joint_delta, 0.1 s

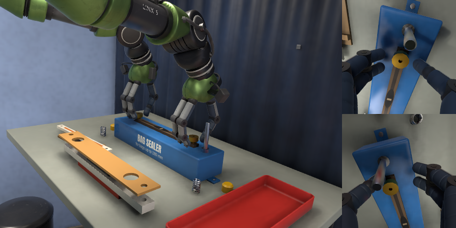R joints -13 8 72 -17 -48 -151, 551 -136 91, -7 1 -100, -99 15 7, 39, tips 0 -29 145, 12 28 147, -12 28 147. L joints -16 13 66 -19 -47 -147, 569 102 90, -7 -1 -100, 99 13 -7, 40, tips 0 29 145, 12 -27 146, -12 -28 147. Torso joints 835. Base. Camera 83 -554 313, 66 71 -26, 74 -67 7

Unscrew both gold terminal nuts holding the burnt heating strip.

R470501498479491538501t500500500i500500500m500500500 L501501498500501499500t500500500i500500500m500500500 B500500500
